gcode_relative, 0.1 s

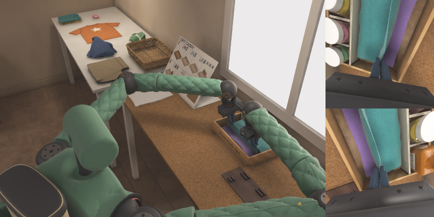R 778 -271 67, 19 -9 -98, 88 -43 21, 4. L 860 -103 67, 19 -9 -98, -88 43 -21, 4. Base. Camera -282 -662 1057, 60 54 -59, 65 -76 -4

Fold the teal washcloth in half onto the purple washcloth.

T1 G91 G1 X-4.1 Y1.8 Z-4.5 A0.0 B0.0 C0.0 S0.0
T2 G91 G1 X-4.5 Y1.8 Z-4.1 A0.0 B0.0 C0.0 S0.0
